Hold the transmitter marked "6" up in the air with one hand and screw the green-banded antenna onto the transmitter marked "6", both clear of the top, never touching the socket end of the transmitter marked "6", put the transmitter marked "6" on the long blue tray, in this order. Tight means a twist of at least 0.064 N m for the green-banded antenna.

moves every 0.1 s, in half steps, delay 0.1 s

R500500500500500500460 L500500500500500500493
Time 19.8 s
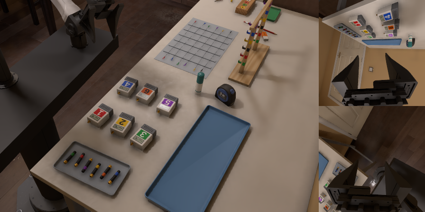C547 R395654335528588462405532504075 L462650464542557430576521562075

R520494506508502500460 L509500502510508498500
R551484517519506504460 L524498507525522494500
R587480531530512507482 L543498508543540490500
R618480546535518508500 L564496509554558487500
R626496564533526511500 L574504507556572485500
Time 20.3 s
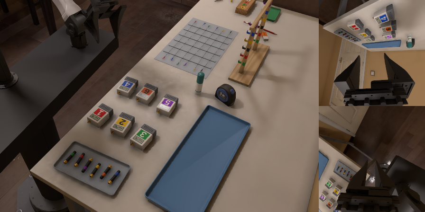C547 R403652337525592469404528506022 L467651465537565434580513558068

R620516580532532515500 L580516508554582487500
R609536595527536520500 L580534508550588492500
R599542604521536520500 L580540508540592495500
R595552613514536517500 L581548505528592497500
R594562619510536514500 L581560501520592499500
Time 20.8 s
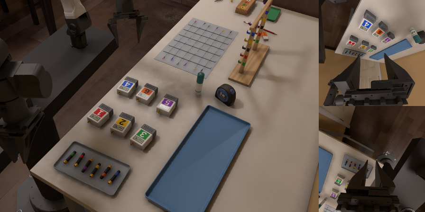C547 R428656352512598481403515519022 L484655465515583446597497523068

R587574625507534511500 L578570498511588502500
R575584626503534512500 L577578494503586503500
R558594624500532510500 L572584491497580505500
R543602619498530511500 L566590491491574504500
R530604608496528507500 L559592488486564501500
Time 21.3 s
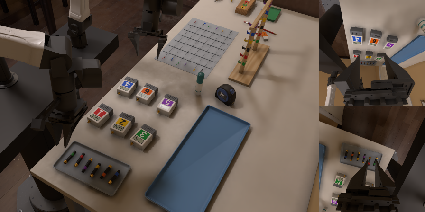C547 R443671374499598482405504531022 L500669465489587453598501478068

R520602594495524505500 L554590485483554496500
R505598571495520505500 L535586481483542496500
R490594544495516505500 L513582478485534497500
R485578524495514503500 L501566479487524499500
R486556510 L494548483
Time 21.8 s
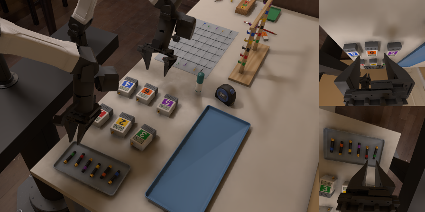C547 R445688388490597478408500539022 L506686464475585453589501454068

hold
L494520491
hold
hold
hold
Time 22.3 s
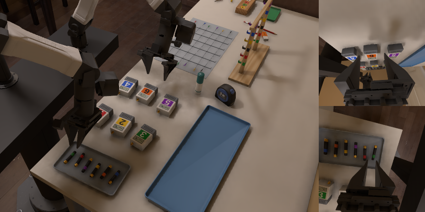C547 R444693388490597478410500543022 L506689463474584452586499450068

R497512503500502502497 L492514494499502502497
R506514507502508500497 L491512488501502498500
R513520509503514497500 L489516480505502495500
R503532505502518500500 L479532470507502496500
R492542500500520502500 L474546467510500498500
R485546497501520504500 L474554469
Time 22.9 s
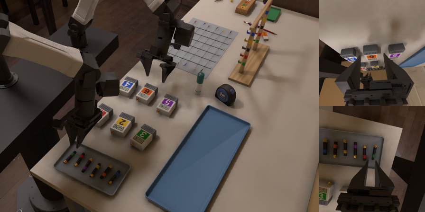C547 R444694388489597478411500546019 L504691461473584453586498448065

R484546494501518504500 L480554476508498498500
R482546492 L488550482
R486544491 L492546485
R490538492500508502500 L493544489
R492534494 L492540494
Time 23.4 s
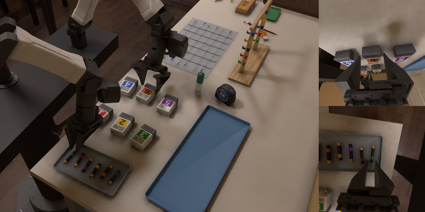C547 R442699388487597479415500552019 L500697455474586455585499447065

L491532496
R495524495499504502500
hold
hold
hold
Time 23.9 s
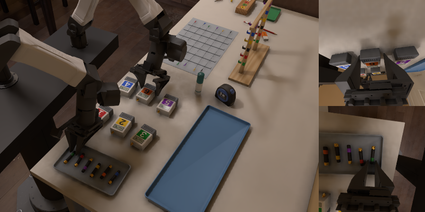C547 R442701387487597479415500553019 L500700454475586455585498448065

hold
hold
R499506494500500500496 L491516504505498503495
R504500493501500496500 L493512504
R504500491501498496500
R504500491501498496485 L493512504504500501460
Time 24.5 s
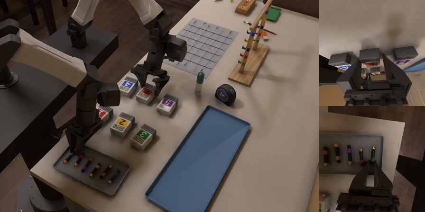C547 R442701387487597479415500553015 L500700454476586455586497449060

L493512504504500501460
L493512504504500501490
L493512504504500501490
L493512504504500501490
hold
R504492493 L495506503
R511458495501506494500 L504476501498498500500
R522418499501512487500 L513444495493496497500
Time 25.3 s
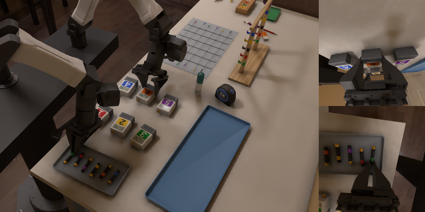C547 R442701387488597479415501552008 L500700454476586455586497449049

R543380506505522468500 L514418482489494496500
R561356516512534446500 L514398466482492492500
R561362516516546430500 L514394447472488486500
R551388508521558423500 L508404437466486486500
R553418506528568419500 L499416428462484488500
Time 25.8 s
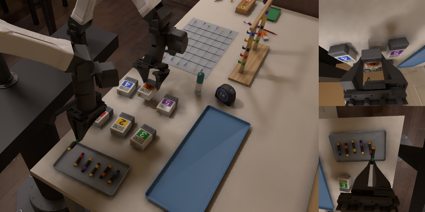C547 R449683389507599485424515563008 L502690452480584450587493452049

R557442505536574417500 L489428420459484491500
R568448510543576414500 L484432415455484494500
R584438515552574405500 L485426413452484495500
R591422519558572400500 L487420411449486494500
R593408519564570398500 L485414409447490494500
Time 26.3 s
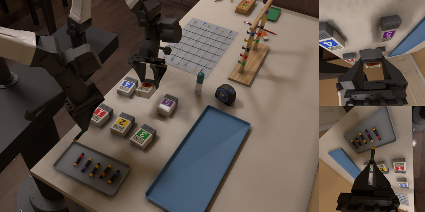C547 R456673390546589493463526589008 L500681441489574434590480462049

R591394518571566399500 L477412411446494496500
R586384515575560400500 L469412415446498498500
R572376510579554401500 L461412421447500500500
R559368506582548402500 L455410424447504502500
R544360510586542402500 L451412432449506502500
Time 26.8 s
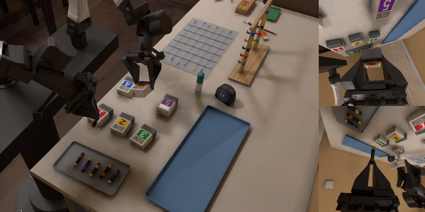C547 R466660392583556498503499600008 L495671429492557418592472472049

R530352515586534403500 L451412440453508501500
R516350517586528405500 L451418448457510500500
R506352517585522408500 L452422456459512501500
R498372517581516415500 L454428464463512501500
R493398522573512425500 L456434471467512502500
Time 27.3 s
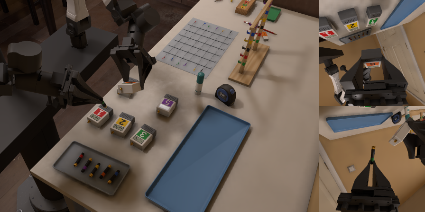C547 R468643394599514497509454588008 L487662421489539409592469475049

R492426529560508441500 L460440477471512501500
R497450532547506454500 L464444480475512500500
R500468525531504468500
hold
hold
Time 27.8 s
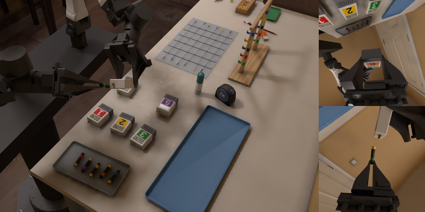C547 R468636400599489495496431572008 L482657419485529406592469475049

R497482497 L486472493
hold
hold
hold
R498506500504500499500
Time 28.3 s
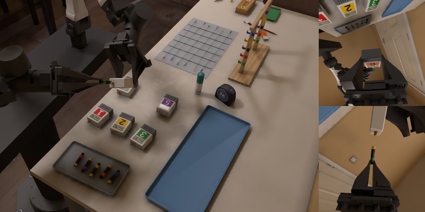C547 R468632399598483493493429570008 L482657418484528405592469475049

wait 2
R493512504505496503500
R489516505506490507500
R485520508506488509500
R484520510508486508500
R485516508508488506500
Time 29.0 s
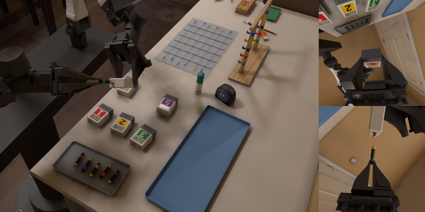C547 R467633400599484494492428568008 L482657418484528405592469475049

R489516507506490507500
hold
hold
hold
R493508497503498503500
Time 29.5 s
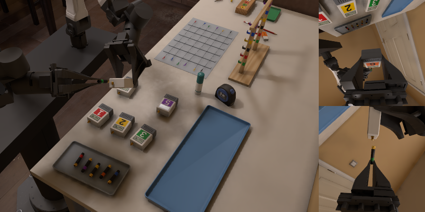C547 R466634401599486499491426566008 L482657418484528405592469475049

hold
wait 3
R502502500502500500500
R511500502503500497500
R514498505503500495500
R514500507
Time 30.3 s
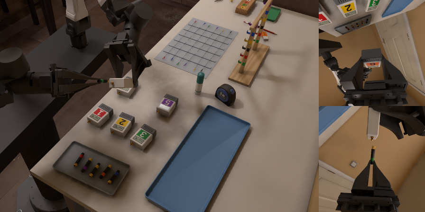C547 R466635401599486499490425566008 L482657418484528405592469475049

R514494507
R510486508
hold
hold
hold
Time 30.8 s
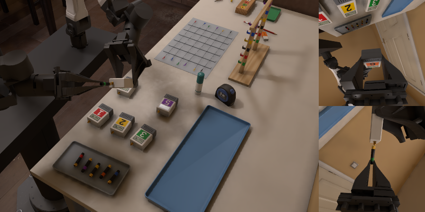C547 R467637402599487499491425566008 L482657418484528405592469475049

R507480503504502493500
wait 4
R508482506
hold
R508482508
hold
